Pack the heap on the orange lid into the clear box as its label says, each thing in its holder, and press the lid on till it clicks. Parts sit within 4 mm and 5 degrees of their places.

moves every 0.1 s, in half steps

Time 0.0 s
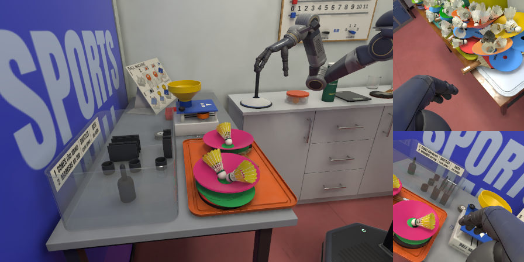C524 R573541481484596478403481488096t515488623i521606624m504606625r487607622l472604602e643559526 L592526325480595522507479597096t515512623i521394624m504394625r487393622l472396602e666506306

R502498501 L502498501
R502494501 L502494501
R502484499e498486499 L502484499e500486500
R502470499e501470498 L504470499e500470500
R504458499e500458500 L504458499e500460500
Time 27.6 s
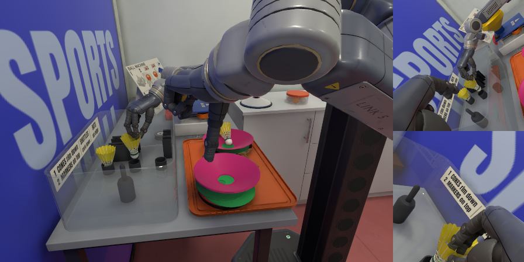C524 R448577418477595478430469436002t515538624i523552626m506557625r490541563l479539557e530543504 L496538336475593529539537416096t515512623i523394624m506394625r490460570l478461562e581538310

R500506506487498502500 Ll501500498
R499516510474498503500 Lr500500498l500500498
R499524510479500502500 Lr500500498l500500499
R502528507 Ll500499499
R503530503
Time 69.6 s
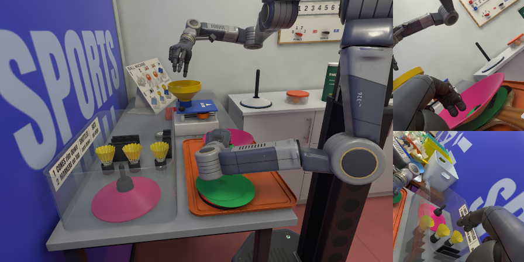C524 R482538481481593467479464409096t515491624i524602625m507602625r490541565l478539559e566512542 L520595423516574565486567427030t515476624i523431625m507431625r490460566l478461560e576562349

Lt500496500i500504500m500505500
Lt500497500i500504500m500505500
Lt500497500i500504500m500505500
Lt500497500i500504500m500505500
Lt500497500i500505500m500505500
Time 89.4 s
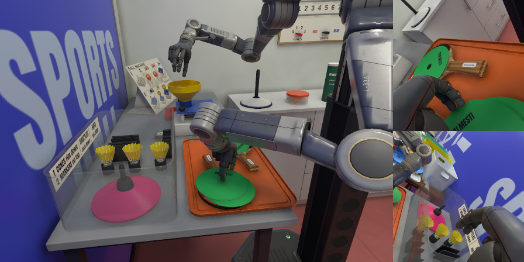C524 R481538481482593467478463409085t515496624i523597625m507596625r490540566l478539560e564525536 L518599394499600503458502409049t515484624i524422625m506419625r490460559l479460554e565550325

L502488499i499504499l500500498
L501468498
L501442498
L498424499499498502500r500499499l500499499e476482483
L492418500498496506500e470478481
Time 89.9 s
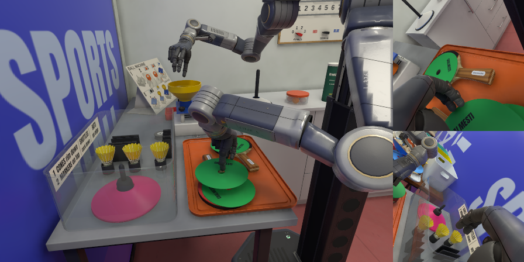C524 R481538481482593467478463409085t515496624i523597625m507596625r490540566l478539560e564525536 L517587394498600503459502409049t516484624i523422625m506419625r490459557l478459552e562548323

L480414498500494508500e465476484
L467412499499492510500i500504500r500499499e458472488
L454412499500488515500e451468488
L446414499499486516500e449464490
L436420498502482515500e448462493
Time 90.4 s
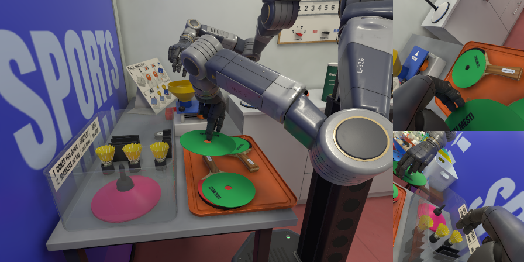C524 R481538481482593467478463409085t515496624i523597625m507596625r490540566l478539560e564525536 L506563394486599501468497405049t516484624i524422625m506419626r490458556l478459551e550539319

L424432497502478513500e451462498
L412448494504474507500e453466503
L403464491505468504500e457470506
L397482489506464500500e461476512
L396498487506462493500e462480518
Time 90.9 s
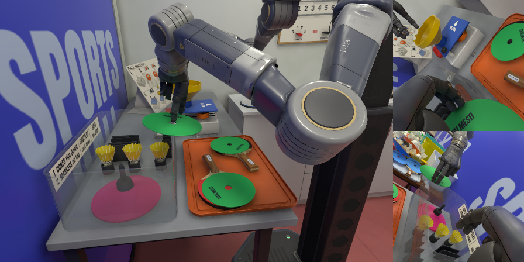C524 R481538481482593467478463409085t515496624i523597625m507596625r490540566l479539560e564525536 L480550392481598500495499400049t516484624i524422625m506419626r490458556l478459551e538530320

L394510486505460489500e460480524
L394516486504458487500e456476529
L396522485504460487500e455474533
L401530484504462487500e454474539
L415540486501468488500
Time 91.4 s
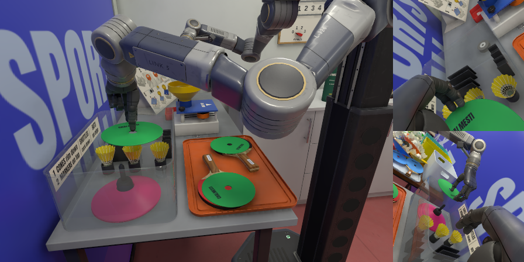C524 R481538481482593467478464409085t515496624i523597625m507596625r490540566l478539560e564525536 L451555389495600500532502405049t516484624i524422625m506419626r490458556l478459551e525523329

L437554488500478492500
L463566491499488496500
L487570494
L501554496500498500500
L503526497
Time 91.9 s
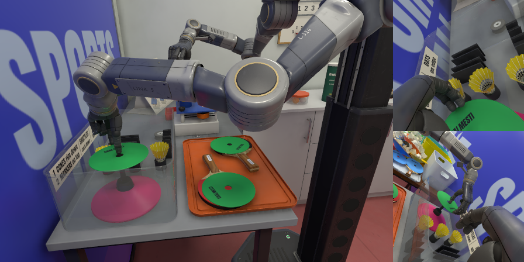C524 R481538481482593467478463410085t515496624i523597625m507596625r490540566l478539560e564525536 L441571387500600500543500410049t516484624i524422625m506419626r490458556l478459551e522525336

hold
hold
hold
L503508497499500502500
L503518497501500504500
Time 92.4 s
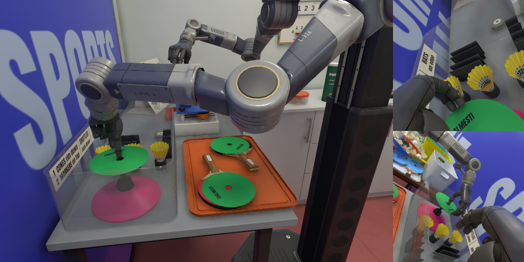C524 R481538481482593467478463410085t515496624i523597625m507596625r490540566l479539560e564525536 L441573387499600500543500410049t516484624i524422625m506419626r490458556l478459551e522526337

L503520497
L503516497501502502500
L504516499
L504514499
L502508499
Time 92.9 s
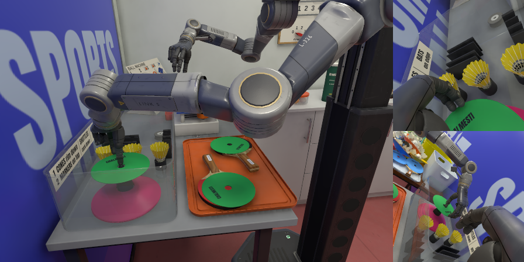C524 R481538481482593467478463410085t515496624i523597625m507596625r490540566l478539560e564525536 L441578387498600501542502409049t516484624i524422625m506419626r490458556l478459551e524528337

hold
hold
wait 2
L502498501r499499500
L501498502t500494499i500502500m500504499r500500501l500500501
L501498502t499500500i500499500m500501500r500502506l501503503
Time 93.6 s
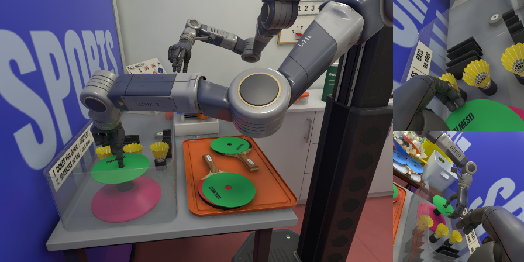C524 R481538481482593467478463409085t515496624i523597625m507596625r490540566l478539560e564525536 L441578387498600501542501409049t515485624i524422625m506420625r490458557l478459552e523528338

L499496504t499504500i500496500m500498500l501502505
L501486502r500501507l500501504
L502472501t500503500r500500505l500500503e494486492
L502446499r500500502e490474485
L504422499r500500502l500500502
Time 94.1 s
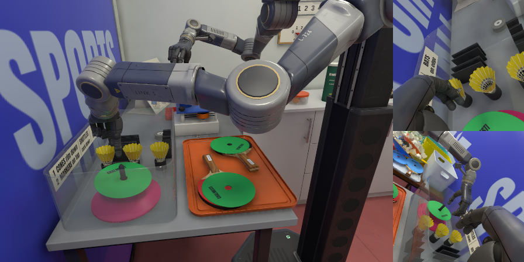C524 R481538481482593467478463410085t515496624i523597625m507596625r490540566l478539560e564525536 L441569388498600501542502409056t515489624i524418625m506418625r490460565l478461557e522525336

L514412508501504498500r500500501
L528418518501510496500l500500502
L551444540502518494500l501500501
L572474560502522492500
L583496572500526492500e502512509
